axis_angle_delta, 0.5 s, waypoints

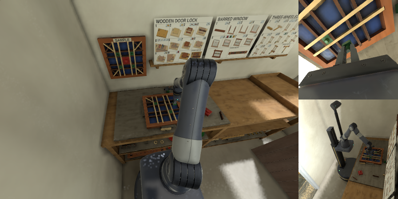R 546 -162 113, 9 -7 -99, 96 -26 10, 14. Base. Head -8 48. Camera 19 141 769, 66 -10 -74, -15 -99 0

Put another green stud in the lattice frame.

position: 5.7 4.6 -2.0; rotation: -0.63 -0.75 0.19 2.3; gripper: 0.1
base: 0.0 0.0 0.0
